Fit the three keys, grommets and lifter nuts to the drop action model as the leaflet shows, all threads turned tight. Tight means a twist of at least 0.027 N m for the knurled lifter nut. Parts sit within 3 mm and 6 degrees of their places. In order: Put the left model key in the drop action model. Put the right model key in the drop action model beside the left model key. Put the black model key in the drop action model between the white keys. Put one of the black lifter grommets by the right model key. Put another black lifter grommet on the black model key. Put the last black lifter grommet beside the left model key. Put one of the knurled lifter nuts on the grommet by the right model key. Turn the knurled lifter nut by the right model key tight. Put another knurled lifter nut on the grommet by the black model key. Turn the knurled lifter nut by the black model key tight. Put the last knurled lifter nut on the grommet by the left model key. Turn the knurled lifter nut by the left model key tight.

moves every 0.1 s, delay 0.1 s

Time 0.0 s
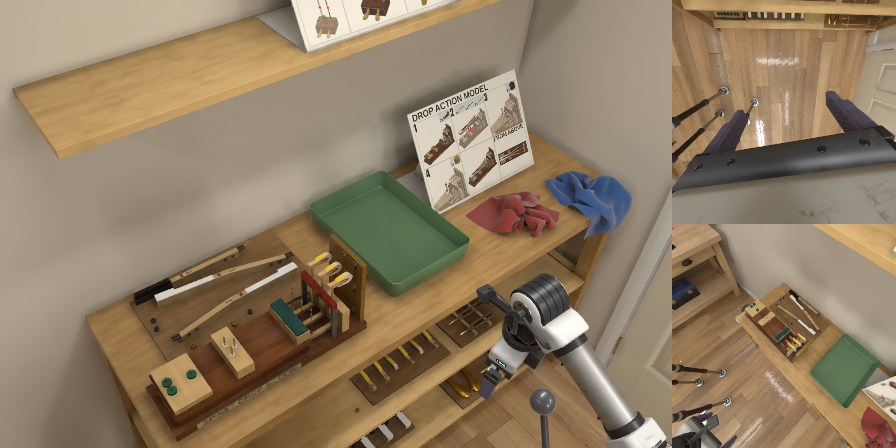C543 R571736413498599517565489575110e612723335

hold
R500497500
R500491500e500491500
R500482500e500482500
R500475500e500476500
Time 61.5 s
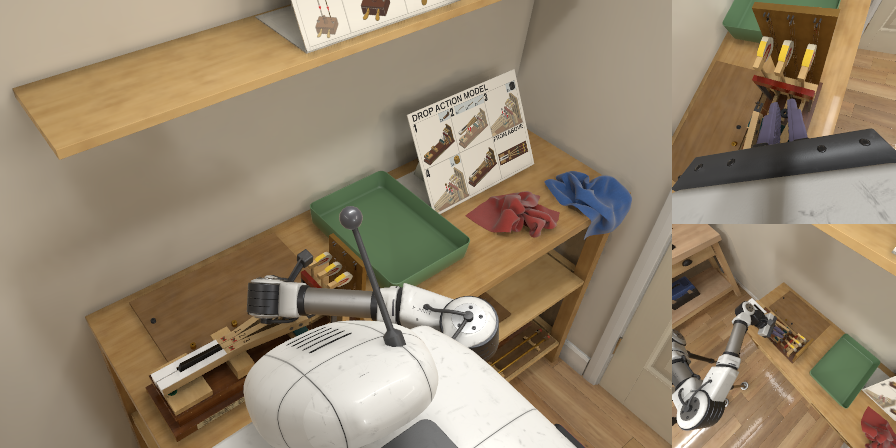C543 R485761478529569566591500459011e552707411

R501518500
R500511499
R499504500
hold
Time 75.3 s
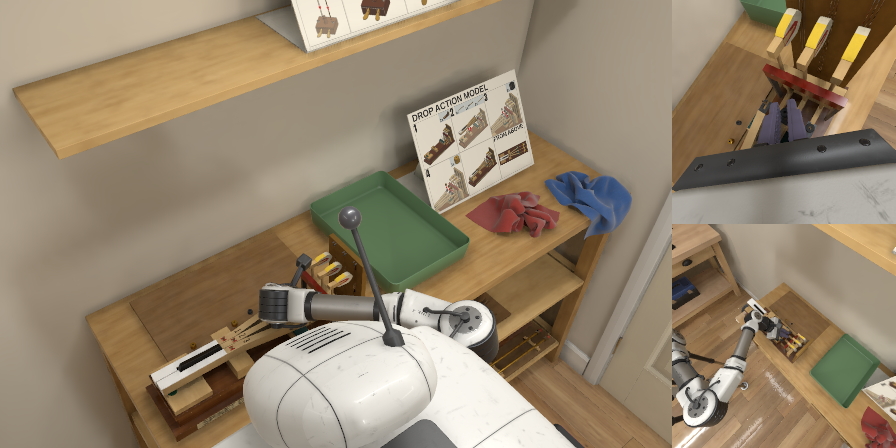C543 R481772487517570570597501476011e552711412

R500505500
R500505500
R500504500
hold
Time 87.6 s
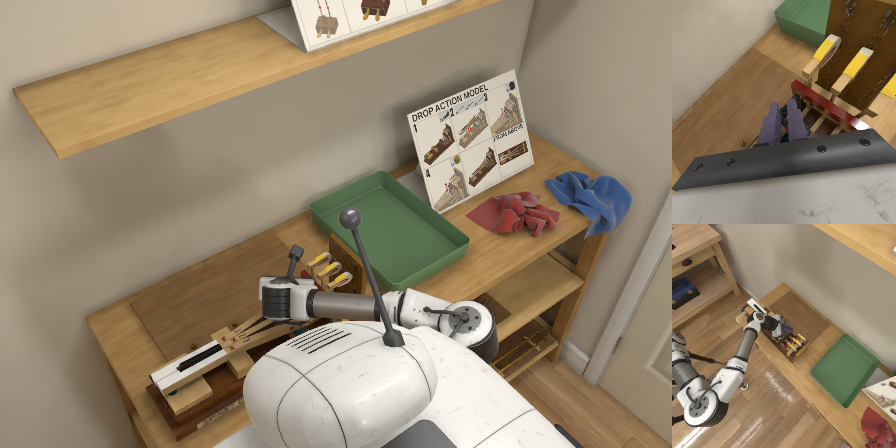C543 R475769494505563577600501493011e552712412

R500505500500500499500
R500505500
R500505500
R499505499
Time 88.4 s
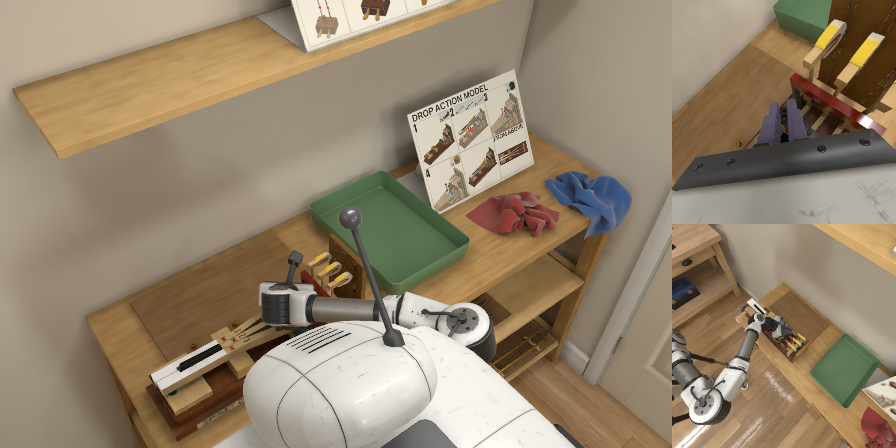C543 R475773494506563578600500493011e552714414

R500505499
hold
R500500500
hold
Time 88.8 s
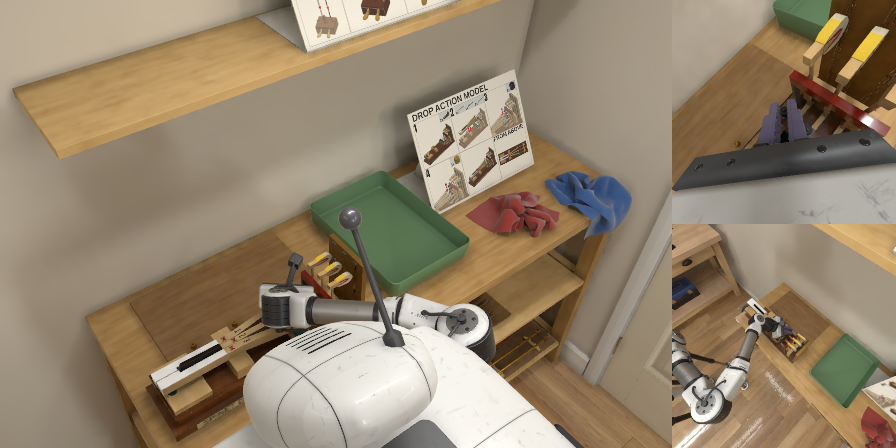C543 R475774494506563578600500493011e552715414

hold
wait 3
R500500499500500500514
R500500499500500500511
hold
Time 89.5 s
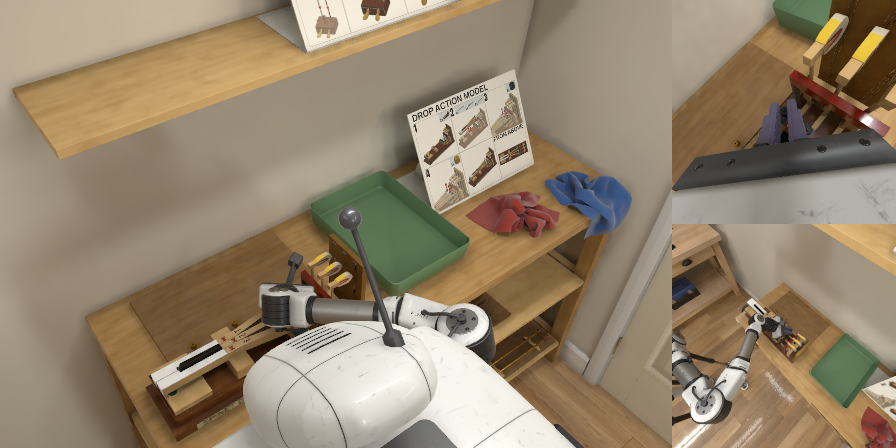C543 R475774494506563577600500493011e552715414

hold
hold
hold
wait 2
R500492500
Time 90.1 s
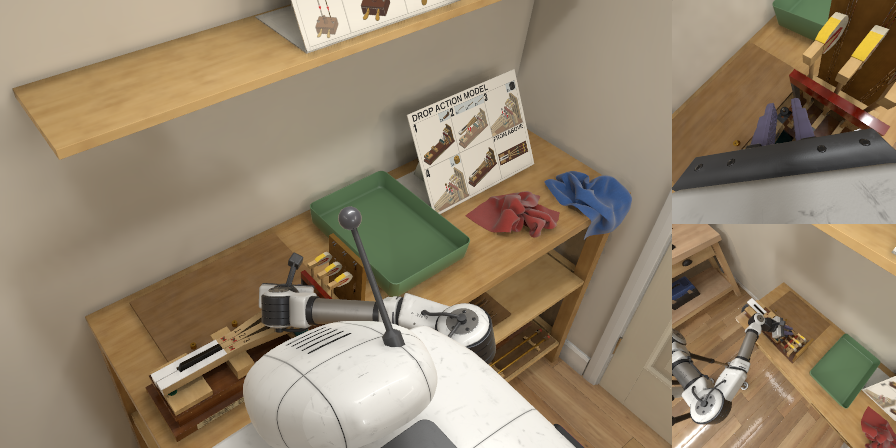C543 R475774494506563577600500493022e552715414

R500483500
R499475500499499500500
R496471500497497500500
R491469500493493500500
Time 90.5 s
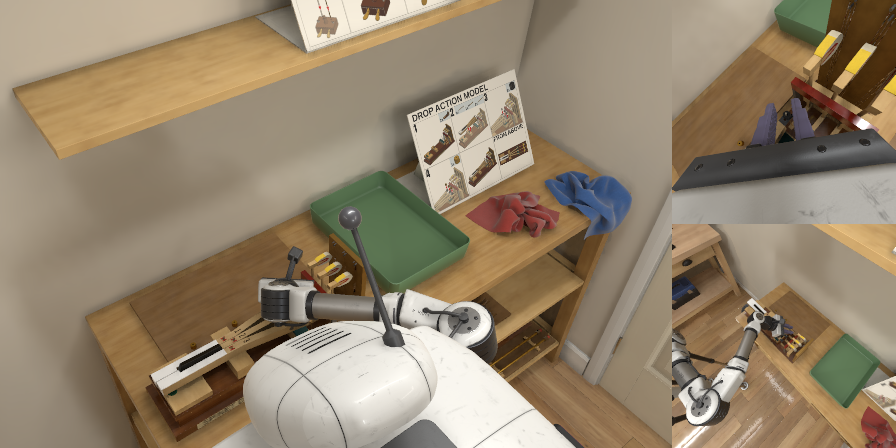C543 R474768494505563577600500494022e552712413

R485469499490490500500
R480471498488488500500
R478475498487486499500e493499507
R478484498487486498500e492508512
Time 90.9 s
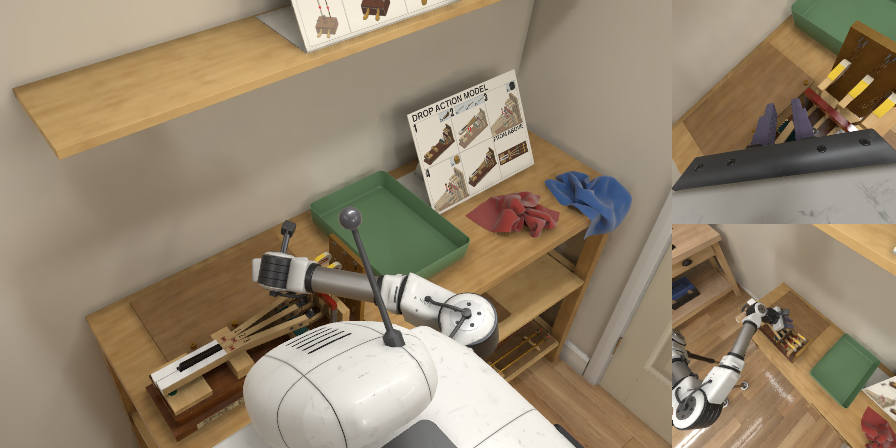C543 R469756493496573569600500506022e551703411

R479495498487486498500
R479506498487486497500
R479515498487486496500
R479522498487486496500
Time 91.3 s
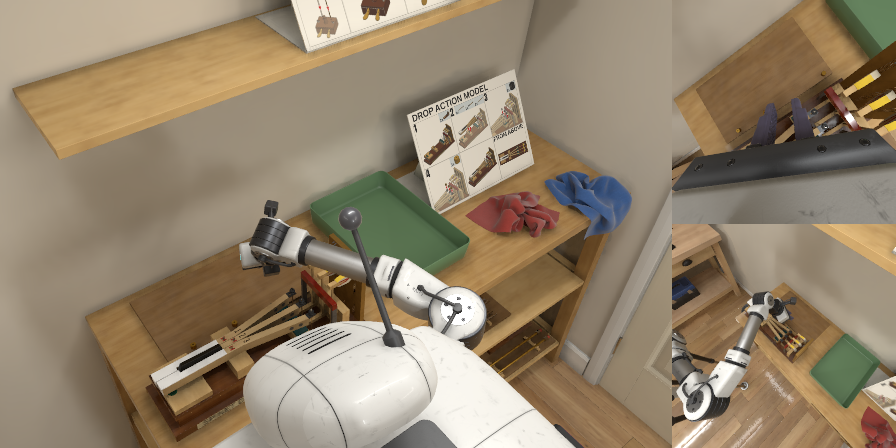C543 R461752493487583554597500524022e546706416

R480526499487486495500
R481528499488486494500
R482529498489487494500
R483530498489487494500
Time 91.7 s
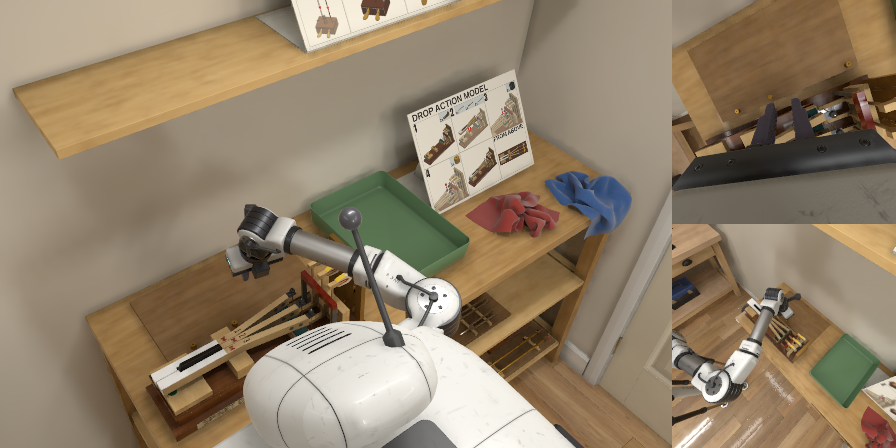C543 R451762492484593532589500545022e538711425

R484531498489486493500
R485532498489486492500
R485531499490486492500
R486530499491487492500
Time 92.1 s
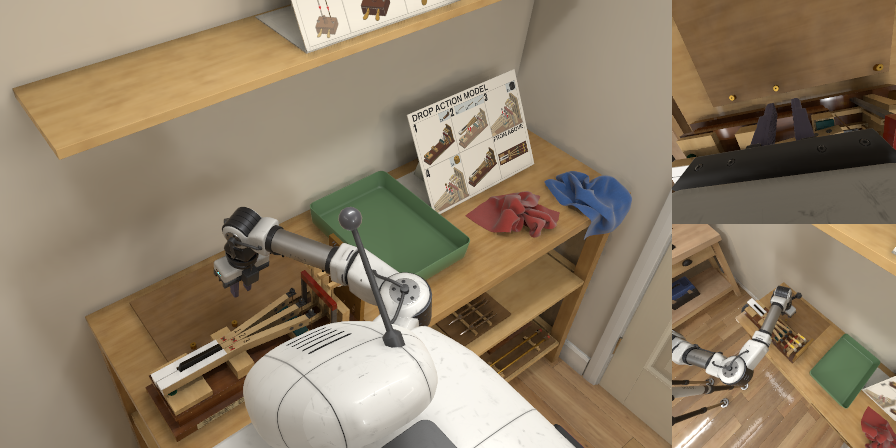C543 R444775491489598514579500561022e527717433

R488529499492488492500
R491526499494490494500
R494523500497493496500
R498520500499497498500
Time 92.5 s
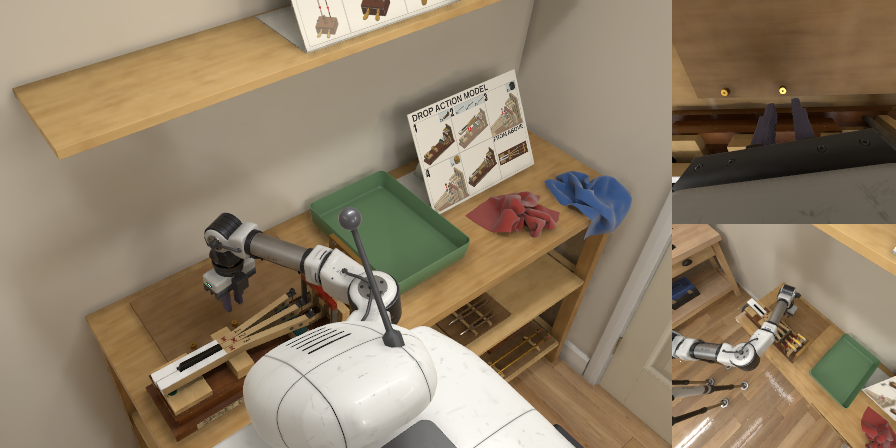C543 R439787491498600501567501574022e515722439

R499517500
R500510500
R500504500500500500500
hold
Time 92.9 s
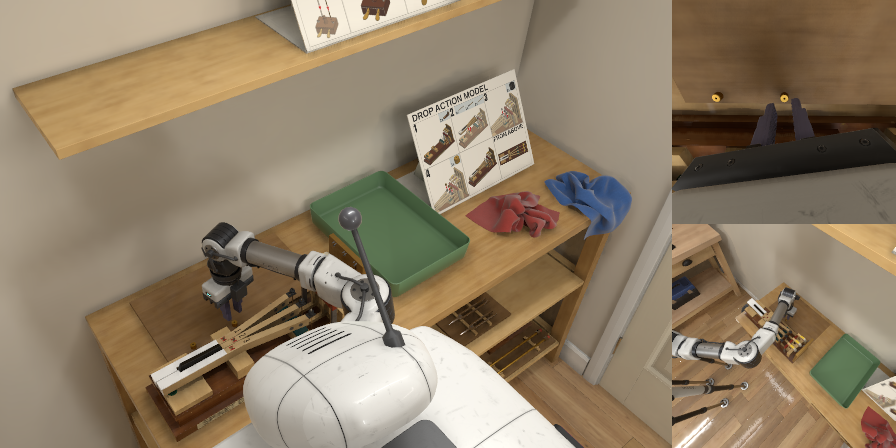C543 R439794491499600500565500576022e513726440

hold
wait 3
R500505500500500500504
R500511499
R500517499
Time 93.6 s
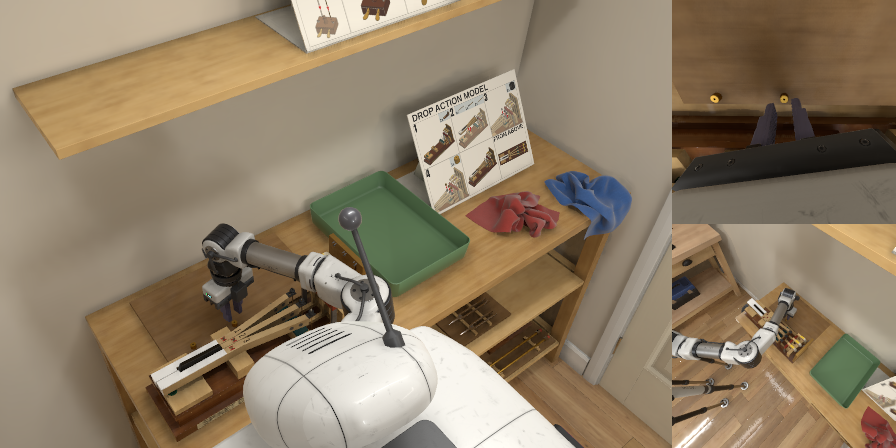C543 R439794491499600500565500576022e513726440

R500519499
R500517500
R500512500
R500506500
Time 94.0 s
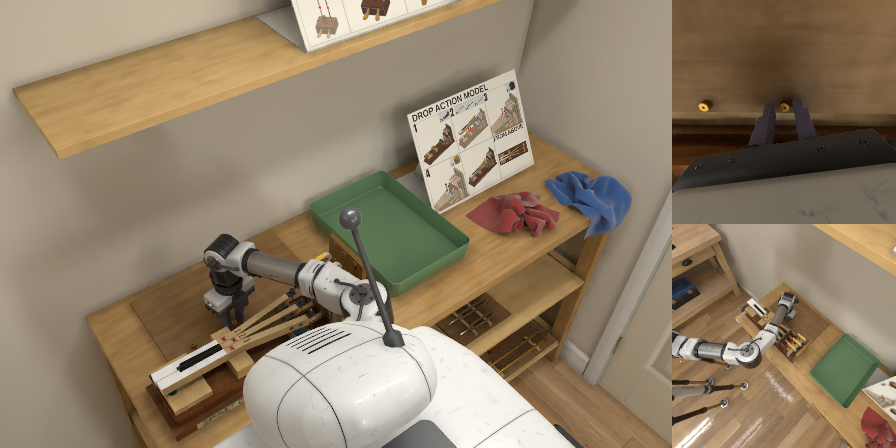C543 R439802491500600500565500576026e513729440

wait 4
R500500500500500500482
hold
hold
hold
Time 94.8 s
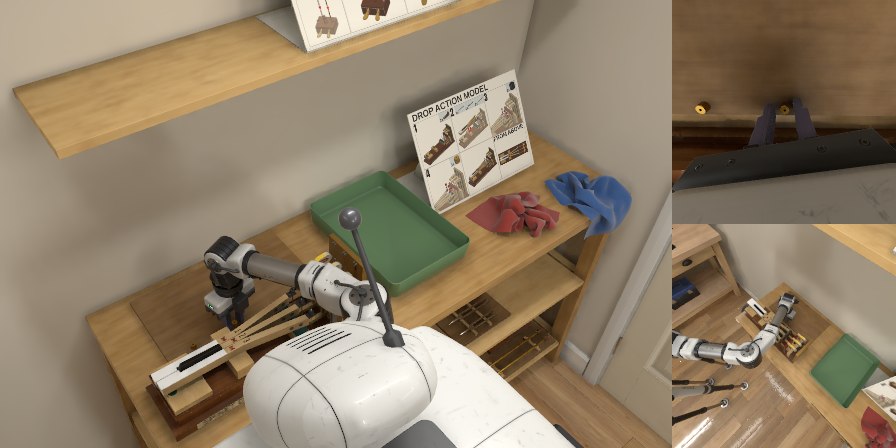C543 R439803491500600500565500576026e513730440

hold
hold
hold
hold
R500500500500500500495
R500500500500500500504
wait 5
R500492500
R500483500
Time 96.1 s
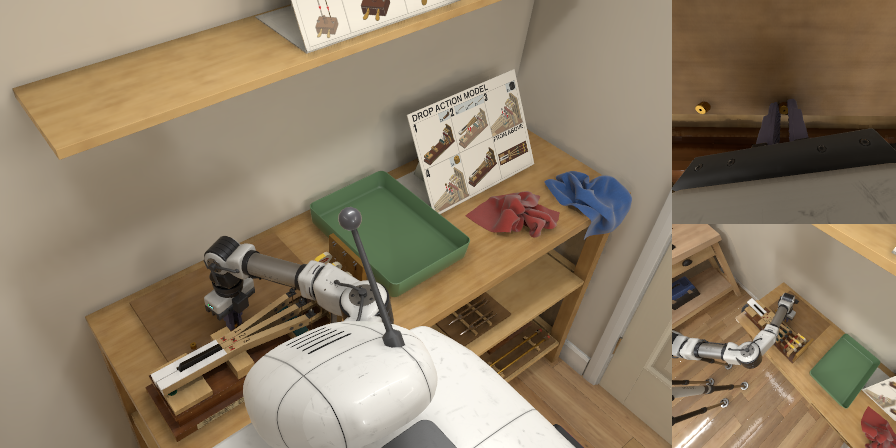C543 R439803491500600500565500576012e513730440

R502473501500499500500
R504468501500497500500
R510462502500492500500
R516458503500487500500
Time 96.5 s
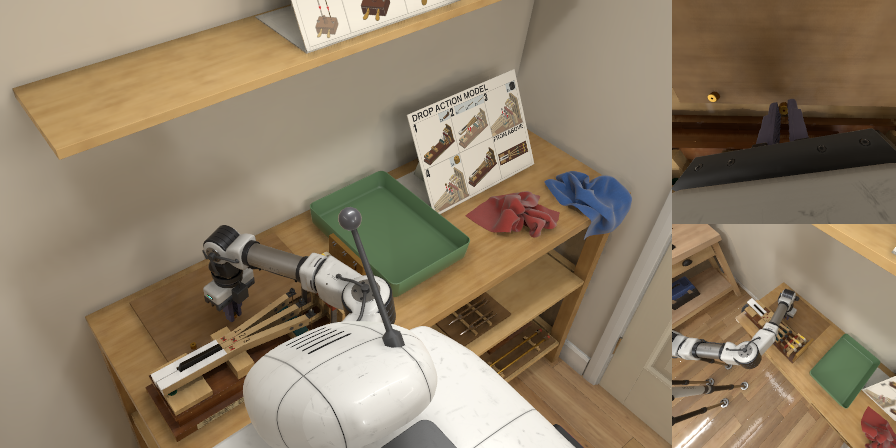C543 R440793491499600500564500577012e514725439

R521456503499484500500
R523457502499482500500
R527461501500481500500
R531465498500481500500
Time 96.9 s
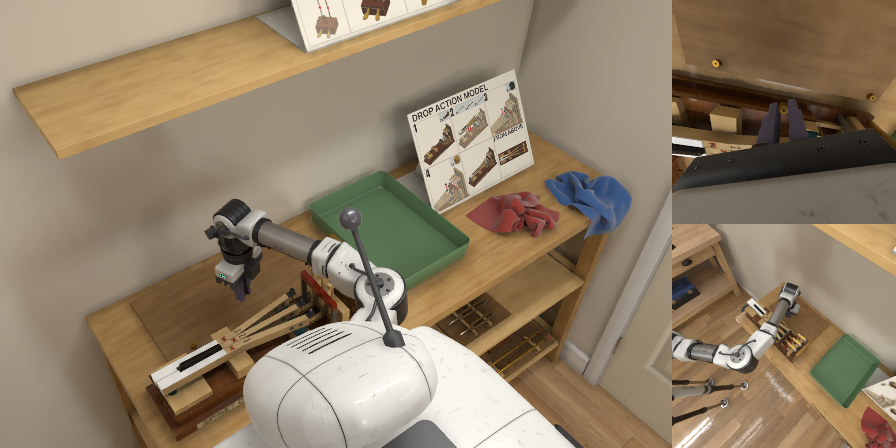C543 R447776492499600500546501589012e519717436

R535473493500481500500
R538480489500481500500
R541488485500481500500e535501481
R542492482499481500500e536502478
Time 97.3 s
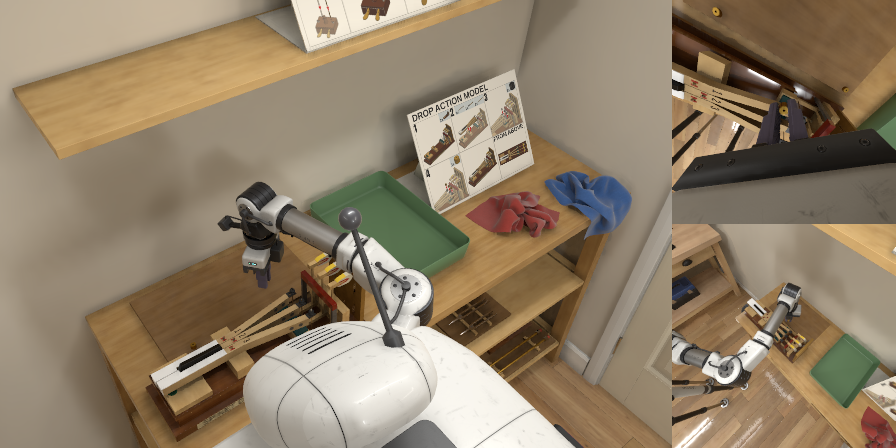C543 R461764489499600500520500598012e530712430

R542496480499482500500e535502476
R539497480500483499500
R533500483500485499500
R525503487499488500500
